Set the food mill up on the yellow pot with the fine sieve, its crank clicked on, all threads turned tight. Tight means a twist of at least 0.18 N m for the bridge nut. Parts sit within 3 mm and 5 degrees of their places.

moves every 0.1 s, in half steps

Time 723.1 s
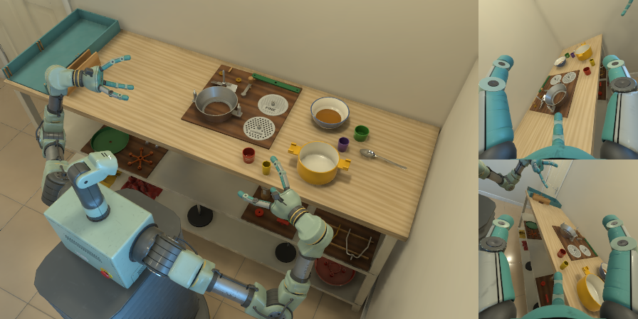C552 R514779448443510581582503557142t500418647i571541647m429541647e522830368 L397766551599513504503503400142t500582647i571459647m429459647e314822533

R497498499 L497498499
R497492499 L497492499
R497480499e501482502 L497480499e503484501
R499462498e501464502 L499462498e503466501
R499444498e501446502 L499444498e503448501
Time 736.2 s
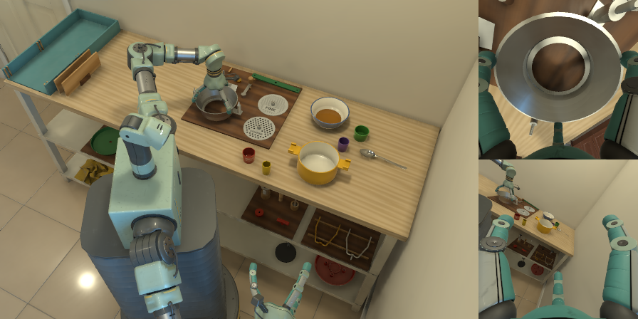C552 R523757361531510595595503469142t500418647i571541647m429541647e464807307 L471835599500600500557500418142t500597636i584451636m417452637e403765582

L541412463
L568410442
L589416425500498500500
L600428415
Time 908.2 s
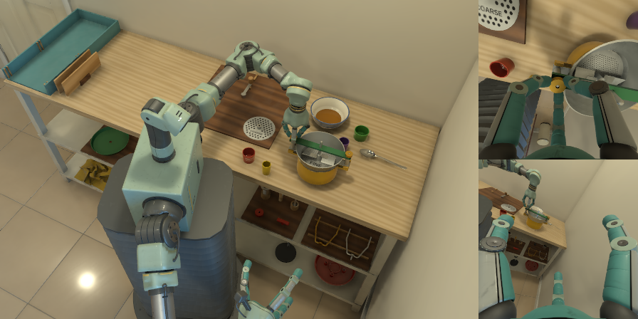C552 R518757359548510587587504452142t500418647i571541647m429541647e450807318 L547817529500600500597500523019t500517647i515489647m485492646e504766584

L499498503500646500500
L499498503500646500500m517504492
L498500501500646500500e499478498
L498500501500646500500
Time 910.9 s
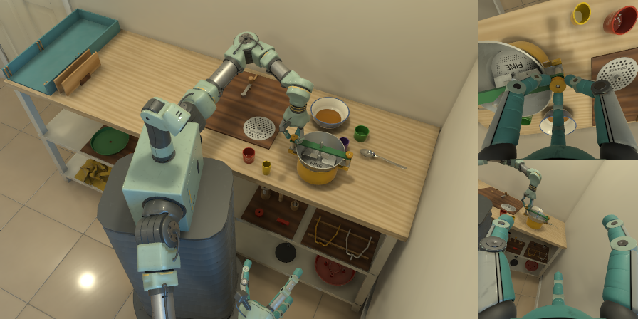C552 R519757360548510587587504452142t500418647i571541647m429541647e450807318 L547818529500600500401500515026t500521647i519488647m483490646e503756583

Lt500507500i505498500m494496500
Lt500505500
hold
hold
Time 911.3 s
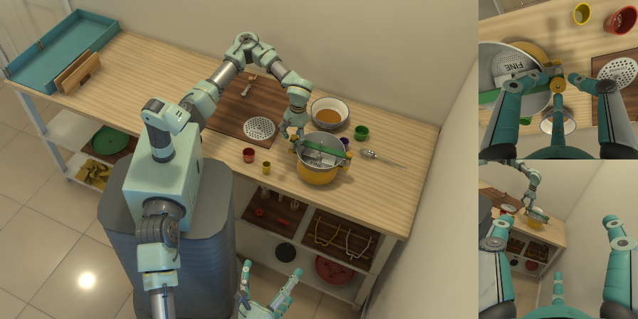C552 R518757360548510587587504452142t500418647i571541647m429541647e450807318 L547818528500600500401500515037t500526647i523487647m478487646e503756583

L498498501500492500500
L498498501500456500500e502498499
L498498501500412500500
L498498501500378500500
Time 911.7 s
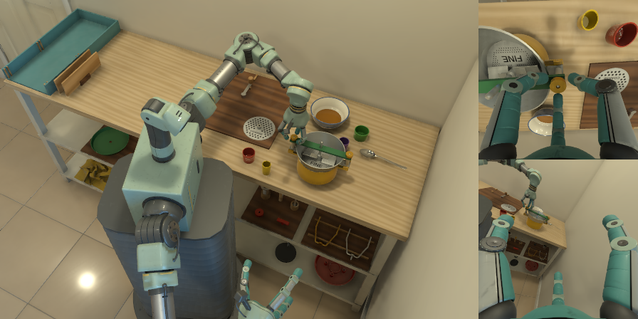C552 R518757360548510587587504452142t500418647i571541647m429541647e450807318 L547818528500600500401500489037t500526647i523487647m477486647e503756583

L498498501500360500500
L496498501500354500500
L498498501499352498500
L496498501499352498500
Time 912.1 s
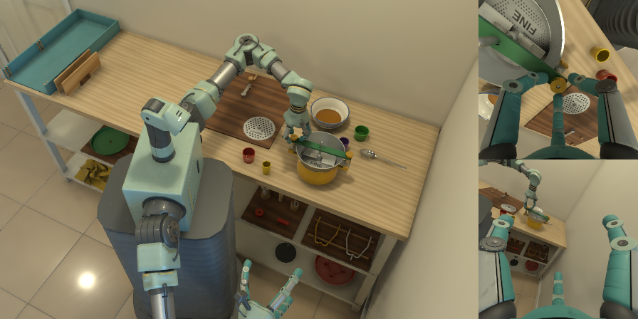C552 R518757360548510587587504452142t500418647i571541647m429541647e450807318 L547818528500600500437500422037t500526647i523487647m477486647e503758583

L498498501500354500500
L499498503500354500500e504508499
L498498501500352500500
L498498501500352500500
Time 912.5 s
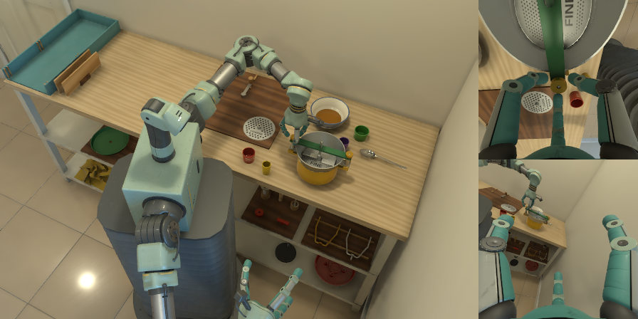C552 R518757360548510587587504452142t500418647i571541647m429541647e450807318 L547818528500600500512500401037t500526647i523487647m477486647e503760584

L498498501500352500500
L498498501500352500500
L497498503500352500500
L496498501500352500500
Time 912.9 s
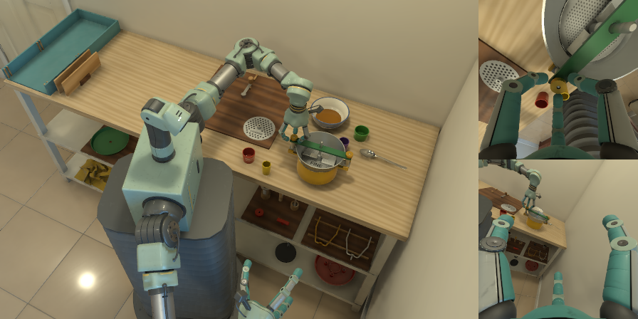C552 R518757360548510587587504452142t500418647i571541647m429541647e450807318 L547818528500600500579500439037t500526647i523487647m477486647e503763584

L496498501502354499500
L498498501500354500500
L498498501500354500500
L500498500500352500500
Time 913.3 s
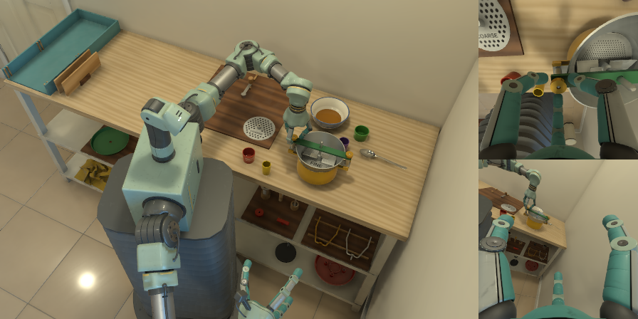C552 R518757360548510587587504452142t500418647i571541647m429541647e450807318 L547818528500600500599500513037t500526647i523487647m477486647e504765584

L498498501500352500500
L498498501500352500500e507510495
L498498501500352500500
L498498501500352500500
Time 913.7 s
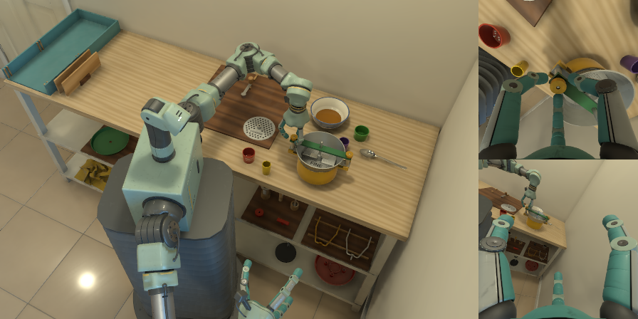C552 R518757360548510587587504452142t500418647i571541647m429541647e450807318 L547818528500600500559500580037t500526647i523487647m477486647e504768584

L498496501500352500500
L498498501500354500500
L498498501500354500500
L498498501500354500500
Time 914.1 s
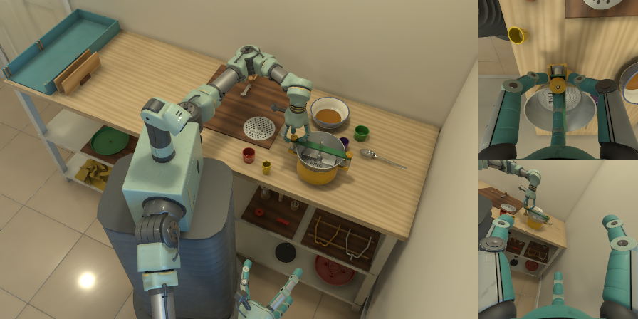C552 R518757360548510587587504452142t500418647i571541647m429541647e450807318 L547818528500600500485500599037t500526647i523487647m477486647e505770583

L498498501500352500500
L498498501500352500500
L496498501500360500500
L498498501500396500500
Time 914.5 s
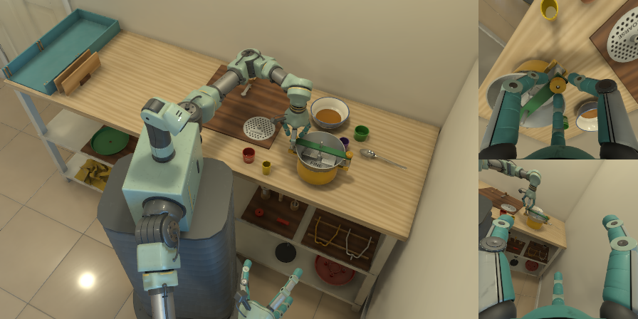C552 R518757360548510587587504452142t500418647i571541647m429541647e450807318 L547818528500600500419500559037t500526647i523487647m477486647e505774583

hold
L498498501
hold
hold
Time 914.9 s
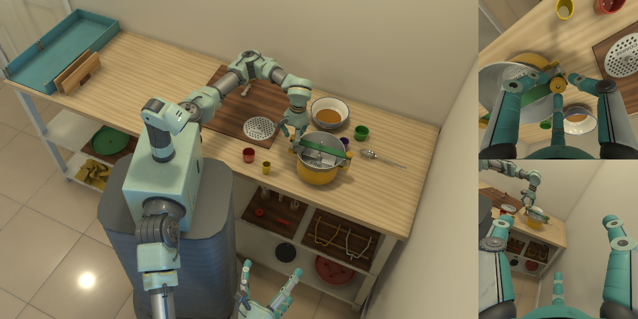C552 R518757360548510587587504452142t500418647i571541647m429541647e450807318 L547818528500600500410500544037t500526647i523487647m477486647e506775583

hold
L498496501
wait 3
Lt500495500i495503500m503502500
Lt500494500m504503500
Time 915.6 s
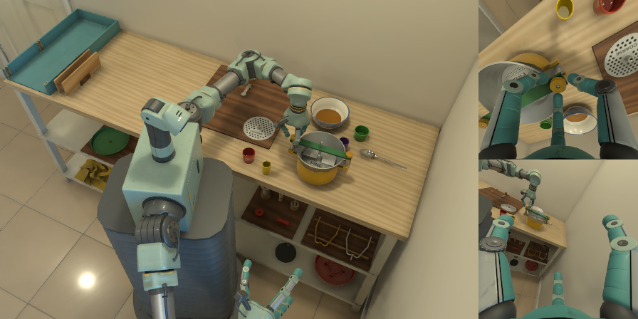C552 R518757360548510587587504452142t500418647i571541647m429541647e450807318 L547817528500600500410500545033t500524647i522488647m478487647e506775583

Lt500494499i495503499
Lt500494499i494503499m504503500
Lt500494500i495503500m504503500
Lt500498500i498501500m504502500
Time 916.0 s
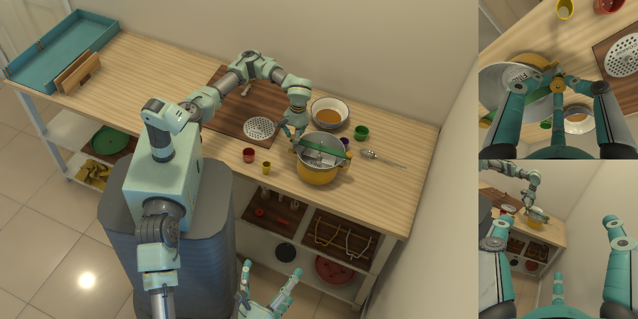C552 R518757360548510587587504452142t500418647i571541647m429541647e450807318 L547817528500600500410500545023t500519647i517490647m482490647e506775583

Lt500501500i501500500m505502500
L499498503t500495497i493504496m506503497
Lt500489495i487508493m511506494
Li486508493
L496498501500506500500i488508494m510506495
L498496501500544500500
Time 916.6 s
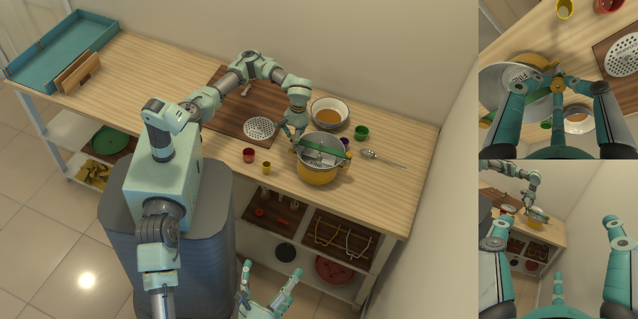C552 R518757360548510587587504452142t500418647i571541647m429541647e450807318 L547817528500600500411500546021t500518646i516490646m484491646e506775583

L498498501500586500500
L498498501500622500500
L498498501500640500500
L498498501500646500500
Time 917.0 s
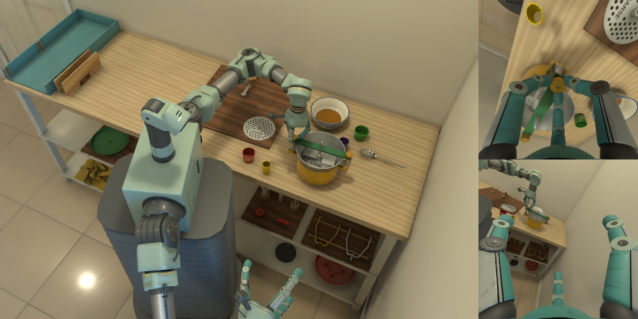C552 R518757360548510587587503452142t500418647i571541647m429541647e450807318 L547818528500600501454499589020t500518646i516490646m484491646e505773583

L496498501500648500500
L499498503500648500500
L497498503500648500500
L499498503500646500500
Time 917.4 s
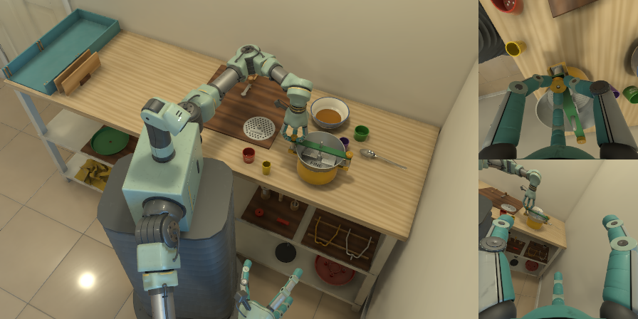C552 R518757360548510587587504452142t500418647i571541647m429541647e450807318 L547818528500600501532499595020t500518646i516490646m484491646e505770583

L498498501498646501500i490510494m510507494
L498498501498646501500e496474501
L499498503500648500500
L499496503500648500500
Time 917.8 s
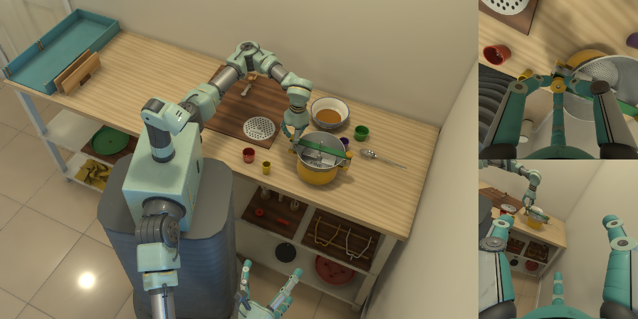C552 R518757360548510587587504452142t500418647i571541647m429541647e450807318 L547818528500600500590500544021t500518646i516490646m484491646e504766584

L499498503500648500500
L498498501500648500500
L498498501500648500500
L498498501499648498500t500490496i489510494m511507494
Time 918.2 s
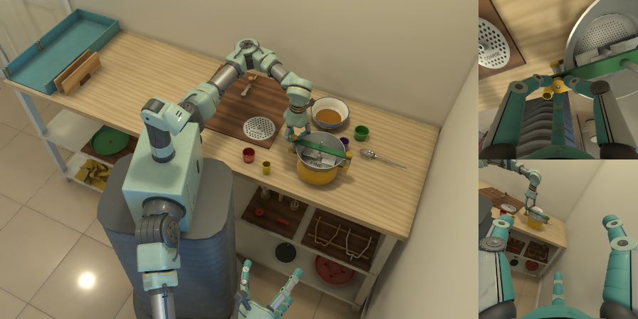C552 R518757360548510587587504452142t500418647i571541647m429541647e450807318 L547818528500600500594500467021t500518646i516490646m484491646e504764584

L499498503500648500500t500488495i487511493m513508493
L499498503498648501500t500490496i490510495m510506495
L499498503500648500500
L498498501500648500500
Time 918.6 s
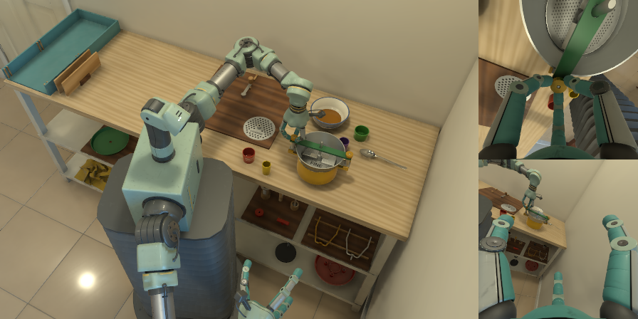C552 R518757360548510587587504452142t500418647i571541647m429541647e450807318 L547818528500600500542500409021t500518647i516491647m484491646e503762584

L498498501500648500500t500489495i489510493m512507494
L498498501500646500500t500487494i487511492m514508492
L498498501500646500500t500490496i491510494m510506495
L498498501500648500500
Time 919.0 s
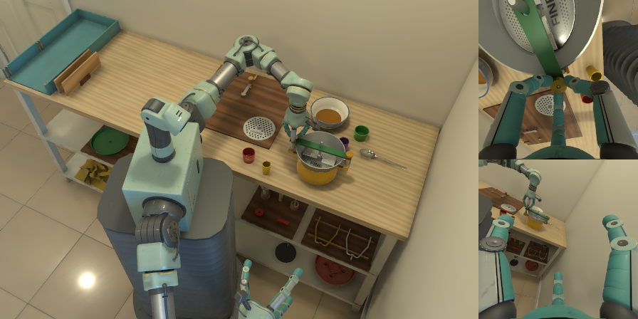C552 R519757360548510587587504452142t500418647i571541647m429541647e450807318 L547818528500600500465500406020t500518647i516491647m484491646e503760584

L498498501500648500500
L498498501500648500500e500478496
L498498501500648500500t500489495i489510494m511507494
L498498501500648500500i490509494m510506495
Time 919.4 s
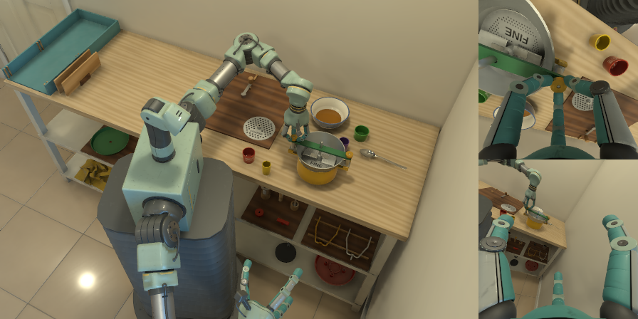C552 R518757360548510587587504452142t500418647i571541647m429541647e450807318 L547818528500600500408500460020t500518647i516491647m484491646e503757583

L496498501500640500500
L496498501500604500500
hold
hold
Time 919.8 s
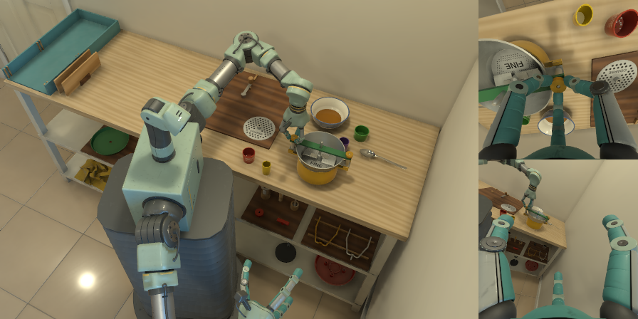C552 R519757360548510587587504452142t500418647i571541647m429541647e450807318 L547818528500600500401500513021t500518646i516491647m484491646e502755583

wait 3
Lt500495498i495505497m505504498
Lt500501500i499500500m500501500
Lt500502500i501499500m499499500
Lt500503500i502499500m498499500
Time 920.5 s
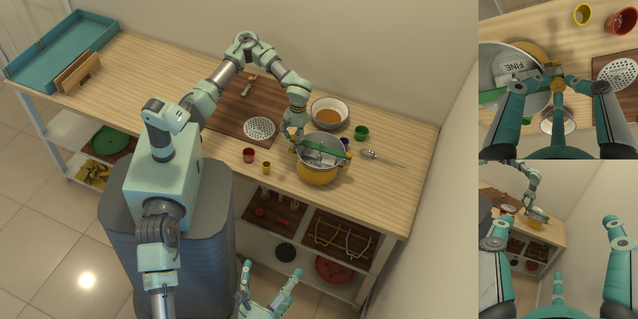C552 R518757360548510587587504452142t500418647i571541647m429541647e450807318 L547818528500600500401500514024t500520647i517489647m483490647e502755583

Lt500504500i503499500m497498500
Lt500506500i506497500m494497500
hold
Li503498500m497498500
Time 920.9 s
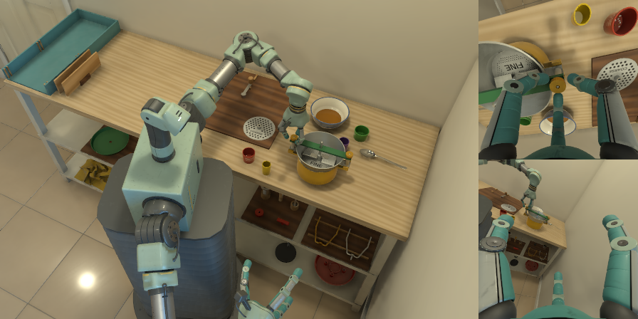C552 R518757360548510587587504452142t500418647i571541647m429541647e450807318 L547818528500600500401500514036t500526647i522487647m478487647e502755583

hold
hold
L498498501500476500500
L498498501500432500500
L498498501500388500500
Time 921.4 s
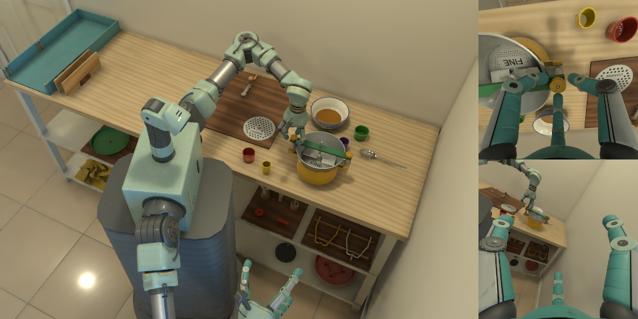C552 R518757360548510587587504452142t500418647i571541647m429541647e450807318 L547818528500600500400500496036t500526647i523487647m478487647e503756583

L499498503500362500500
L499498503500352500500
L499498503500348500500
L498498501500346500500
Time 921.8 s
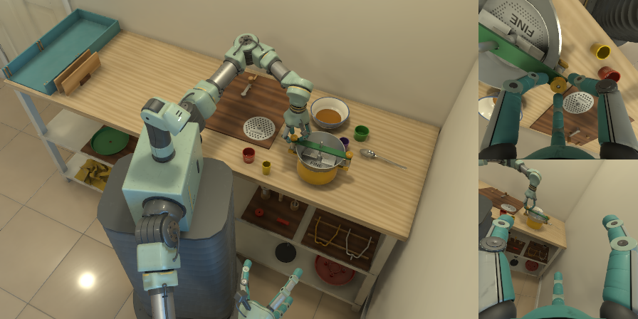C552 R518757360548510587587504452142t500418647i571541647m429541647e450807318 L547818528500600500432500426036t500526647i523487647m478487647e503758583

L498498501500346500500
L498498501500346500500
L498498501500348500500e504510499
L498498501500348500500
